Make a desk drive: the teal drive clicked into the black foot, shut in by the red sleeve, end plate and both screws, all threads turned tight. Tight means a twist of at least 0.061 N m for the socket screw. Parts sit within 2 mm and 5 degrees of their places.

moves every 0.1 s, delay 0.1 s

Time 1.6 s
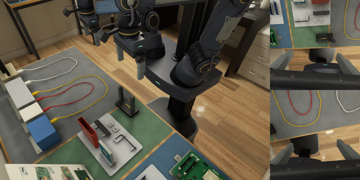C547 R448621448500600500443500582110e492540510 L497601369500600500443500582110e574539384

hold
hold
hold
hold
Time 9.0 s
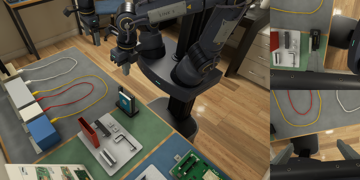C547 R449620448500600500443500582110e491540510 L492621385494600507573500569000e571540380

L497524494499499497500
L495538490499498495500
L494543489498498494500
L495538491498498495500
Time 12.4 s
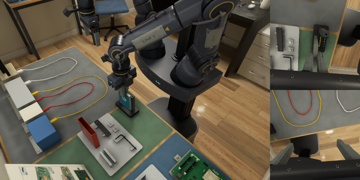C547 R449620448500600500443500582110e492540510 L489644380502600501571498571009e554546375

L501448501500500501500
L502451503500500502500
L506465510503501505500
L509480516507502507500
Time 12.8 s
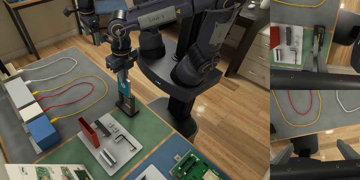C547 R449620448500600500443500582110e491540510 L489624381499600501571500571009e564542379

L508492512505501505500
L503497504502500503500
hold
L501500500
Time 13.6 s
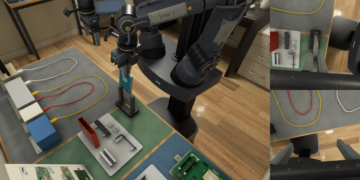C547 R449620448500600500443500582110e491540510 L492623385492599507572500570009e571540380

L501508500500501500500
L501503500
L502502500500500500500
L503501499
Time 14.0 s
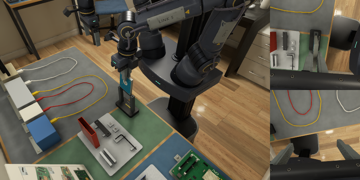C547 R449620448500600500443500582110e491540510 L492627385493599508572500569009e570541379

hold
L501500500498500498500
L498501502496500496500
L497502504494500495500
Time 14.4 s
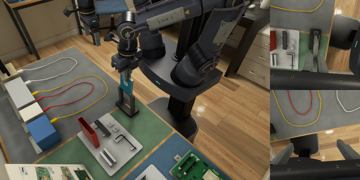C547 R449620448500600500443500582110e491540510 L492627385494600506572500569009e569541379

L498503504494500495500
L499504503
L499506502
L500504501500500500500
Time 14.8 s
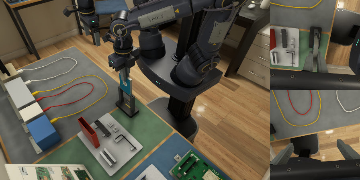C547 R449620448500600500443500582110e491540510 L491629386500600500572500569009e564541380

hold
hold
L501512501
L501526501
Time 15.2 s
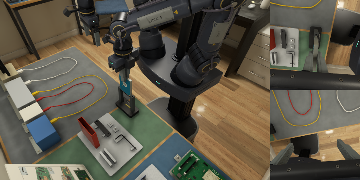C547 R449620448500600500443500582110e491540510 L491630386501600500572500569009e563542379

L500534500
L500536501
L501534501
L501529501
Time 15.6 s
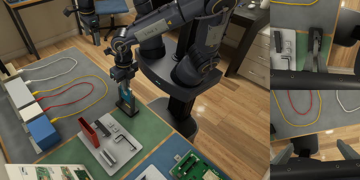C547 R449620448500600500443500582110e491540510 L491645386501600500572499569009e557544378

L501522501
L501516501
L500513500
L501514501
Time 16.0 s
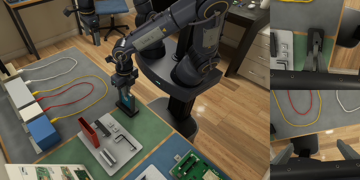C547 R449620448500600500443500582110e491540510 L491653386501600500572500569009e551546376

L501515501
L501514500
L501508500
L501501500
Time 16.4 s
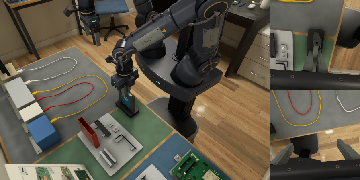C547 R449621448500600500443500582110e491540510 L491653386500600500572500569009e551546376

L501495500
L501491500
L501490501
hold
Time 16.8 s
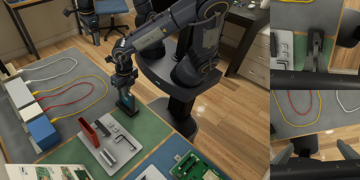C547 R448620448500600500443500582110e491540510 L491652386501600500572499569009e552546376

hold
hold
L501500500
L501502500
L501503500
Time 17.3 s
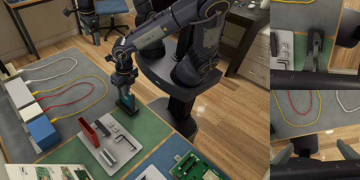C547 R449620448500600500443500582110e492540510 L491651386500600500572500569009e552546376

L501502500500500500516
hold
hold
hold
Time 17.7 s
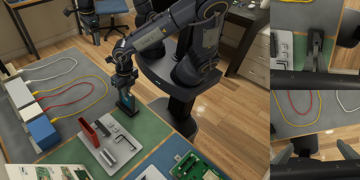C547 R449620448500600500443500582110e492540510 L491653386500600500572500569009e551546376

hold
hold
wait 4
L501501500
hold
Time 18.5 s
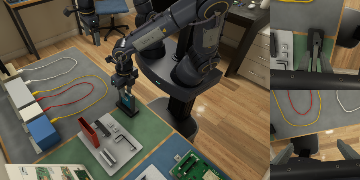C547 R449620448500600500443500582110e491540510 L491653386500600500572500569025e552546376

hold
hold
L501483500
L499468498
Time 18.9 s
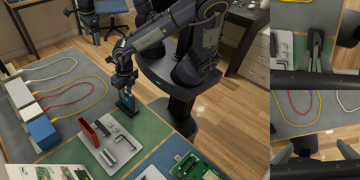C547 R449620448500600500443500582110e491540510 L491653386500600500572500569025e551546376

L490460488
L480466475500500500509
L469483462
L461499454500501500500
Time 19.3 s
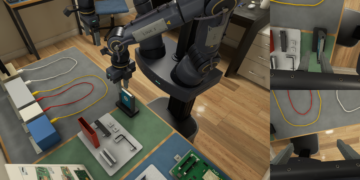C547 R449620448500600500443500582110e491540510 L486639381500600500572500569025e556545376

L459508451
L458510450
L459510451
L461509453
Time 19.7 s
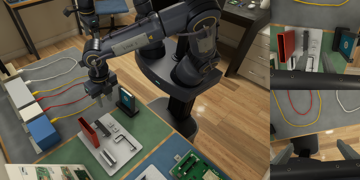C547 R449620448500600500443500582110e492540510 L469640361501600500573499569034e542554370

L469507462
L478505473
L489502487
hold
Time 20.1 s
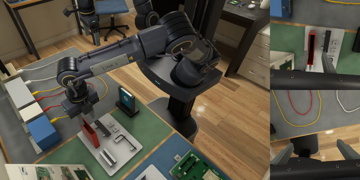C547 R449620448500600500443500582110e492540510 L455644345501600501573499569034e529566365

hold
L501500500
L501501500500501500500
L501508500
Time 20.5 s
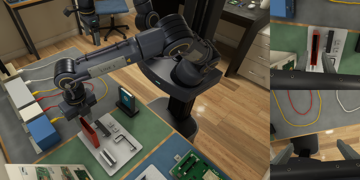C547 R449620448500600500443500582110e492540510 L454644344500600500573500569034e528567365

L500515500500500500500
L501518500
L501516501
L501515501
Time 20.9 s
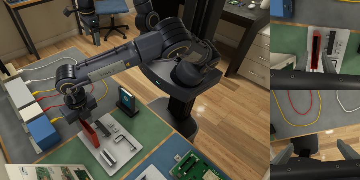C547 R449620448500600500443500582110e492540510 L454649344500600500573500568034e527569364

L501514501
L501508500
hold
hold
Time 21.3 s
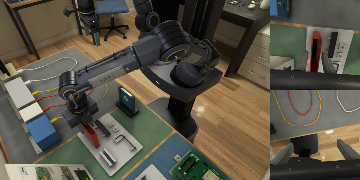C547 R449620448500600500443500582110e492540510 L454655344501600500573500568034e526571363

L501499501500500501466
hold
L501499501500500500500
hold
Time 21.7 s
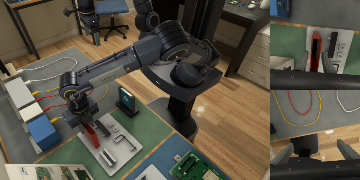C547 R449620448500600500443500582110e492540510 L454655344500600500573500568034e526571363

hold
hold
hold
hold
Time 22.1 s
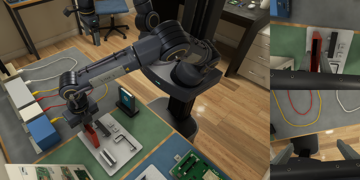C547 R449620448500600500443500582110e492540510 L454655344500600500573500568020e526571363

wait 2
L501485500
L501470500
L501452501
L503445504
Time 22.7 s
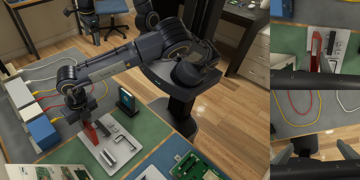C547 R449620448500600500443500582110e492540510 L454647344500600500573500568020e527569364

L511444514501500500500
L521452526503499499500
L530464537504499499500
L535477545505499498500
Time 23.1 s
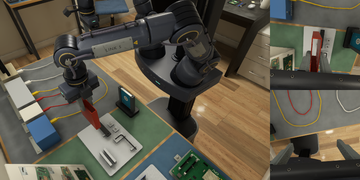C547 R449620448500600500443500582110e492540510 L460626351500600502572498569020e534560368

L538488549505499498500
L538493548505499498500
L539496550505499498500
L538497548505499498500
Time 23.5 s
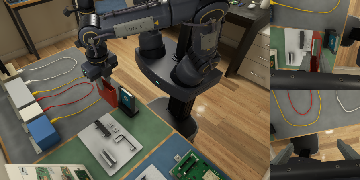C547 R449620448500600500443500582110e492540510 L475621371503600509571492569020e549549373

L530498537505500498500
L521498526
L511499514502500499500
hold
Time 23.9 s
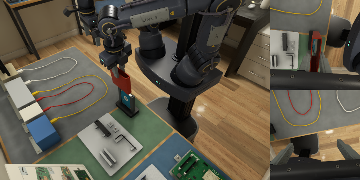C547 R449620448500600500443500582110e491540510 L486620385504599514571487569020e559544377

L501499501
hold
L501500500
L504504497
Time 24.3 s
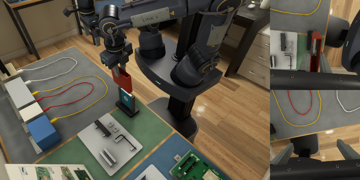C547 R449620448500600500443500582110e491540510 L486620385505599515571486569020e560543377

L507508494
L508509494
L508509495500499499500
L505508497
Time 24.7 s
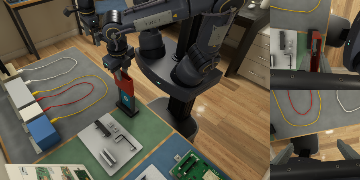C547 R449620448500600500443500582110e491540510 L489624383505599515571486569020e561543376

L502506499
L500503502
L500501504499500500500
L498501506497501498500
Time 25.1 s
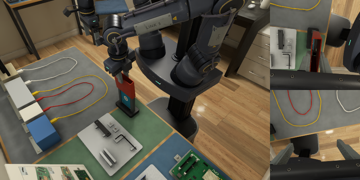C547 R449620448500600500443500582110e491540510 L489626383506599515570485570020e561544376

L497502506495501496500
L498501505497501497500
L501500504499502500500
L505501505497502504500
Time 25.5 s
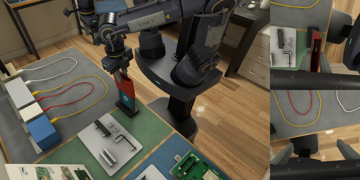C547 R449620448500600500443500582110e491540510 L488627384510599509570486570020e557544377

L507502507494501506500
L507504507494500506500
L505505504495500505500
L503507501498500503500
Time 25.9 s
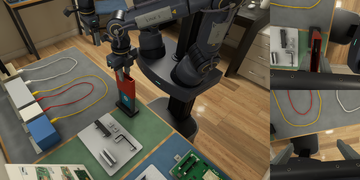C547 R449620448500600500443500582110e491540510 L490628386502600501572498569020e562542379

L502508500
L501505499
L501501500
hold
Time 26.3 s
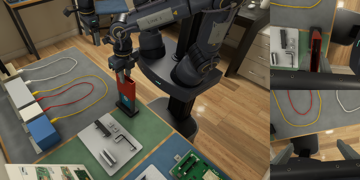C547 R449620448500600500443500582110e491540510 L491631386501600500572499569020e562542379

hold
L501512500
L501525500
L501534500
L501535500
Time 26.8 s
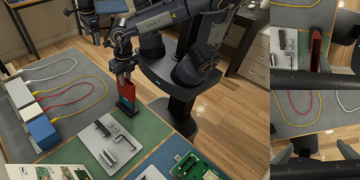C547 R449620448500600500443500582110e491540510 L491636386501600500572499569020e560543379

L501531500
L501525500
L501517500
L501511500
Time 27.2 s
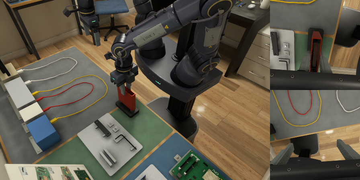C547 R449620448500600500443500582110e491540510 L491649386501600500572499569020e553545377

L501504500
L501501501
hold
hold
L501502501500500500514
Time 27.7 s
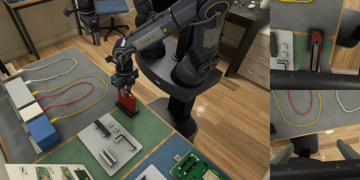C547 R449620448500600500443500582110e491540510 L491652386501600500572499569020e552546376

hold
hold
hold
hold
hold
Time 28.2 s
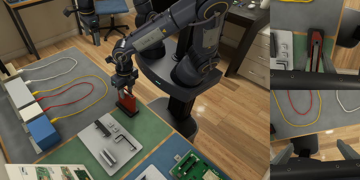C547 R449621448500600500443500582110e491540510 L491653386501600500572499569034e551546376

L501498500
hold
hold
hold
L501483500
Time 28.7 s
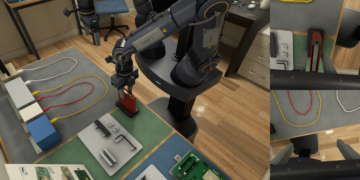C547 R449620448500600500443500582110e491540510 L491653386501600500572499569034e552546376

L499467498
L489461486
L477469472
L466486459
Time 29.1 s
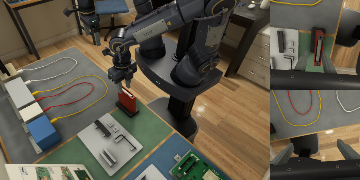C547 R449620448500600500443500582110e491540510 L488641382500600500572500569034e556544377

L461504453
L460519451
L464528455499501501500
L474542467499501501500
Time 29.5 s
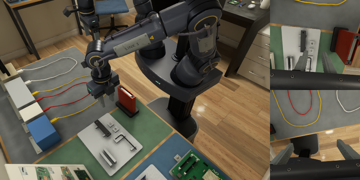C547 R449620448500600500443500582110e491540510 L471643363501600501572499569034e544552371

L484552480
L494548491
L499537498
L501519501
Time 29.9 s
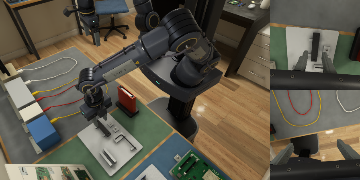C547 R449620448500600500443500582110e492540510 L465663355501600500573499569034e532564365

L501507501
hold
hold
L501506500
L502513500
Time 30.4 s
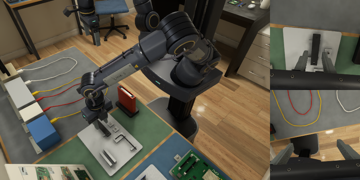C547 R449620448500600500443500582110e492540510 L465666355500600500573500569034e531565364

L502514500
L501509500
L501507500
L501507501
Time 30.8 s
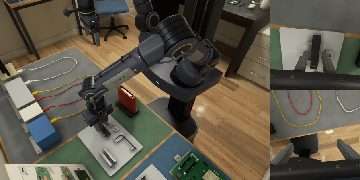C547 R449620448500600500443500582110e492540510 L465671355500600500573500569034e529567363

hold
hold
hold
L501499500500500500466
hold
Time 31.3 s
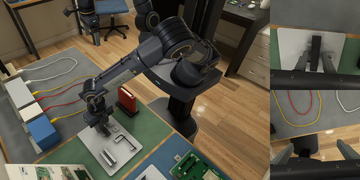C547 R449620448500600500443500582110e492540510 L465673355500600500573500569034e528568363

hold
hold
hold
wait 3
L501485500
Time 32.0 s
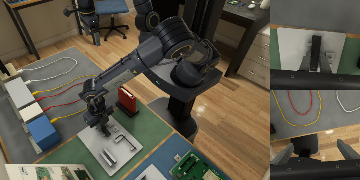C547 R449620448500600500443500582110e492540510 L465673355500600500573500569020e528568363

L501469501
L501452502
L503446505
L511448516
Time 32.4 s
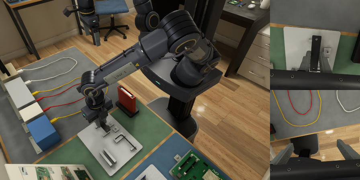C547 R449620448500600500443500582110e492540510 L465661356500600500573500569020e533563365

L521455530
L529472542
L533485548500499500500
L534494549
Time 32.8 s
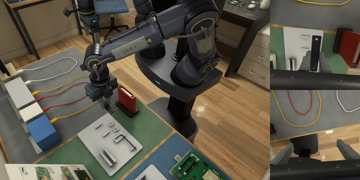C547 R449620448500600500443500582110e492540510 L473643367500600500573500569020e544552371

L532498548
L527499540
L520500528
L511500514
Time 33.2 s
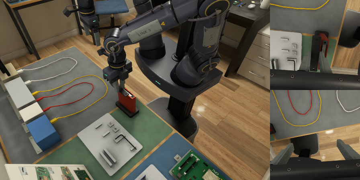C547 R449620448500600500443500582110e491540510 L485642386500600499572501569020e553545378

hold
L501499501
hold
hold
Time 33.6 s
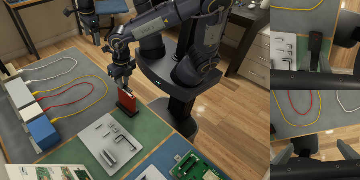C547 R449620448500600500443500582110e491540510 L488642389500600500572500569020e555544379

hold
L505504496
L509509492
L509510492
L506508495
